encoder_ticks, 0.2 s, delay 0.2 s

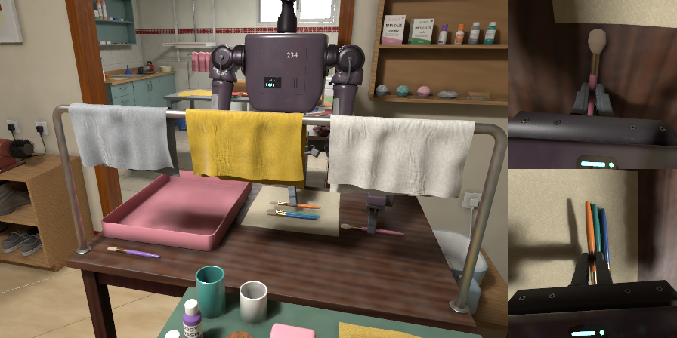R joints 11 7 -50 106 -29 -83 -10, 402 90 35, 37 21 -91, 93 -2 38, 10. L joints 9 -3 21 98 -22 -106 -92, 472 319 14, 0 0 -100, -100 5 0, 10. Torso joints 741. Base. Camera 1380 200 510, -91 -22 -35, -24 97 0
2175,2129,1478,3248,1715,1106,1938,10,2152,2014,2287,3159,1793,840,1003,10,741,0,0,2048

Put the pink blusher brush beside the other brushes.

2188,2143,1460,3230,1726,1133,1948,8,2152,2014,2288,3160,1792,840,1003,8,741,0,0,2048
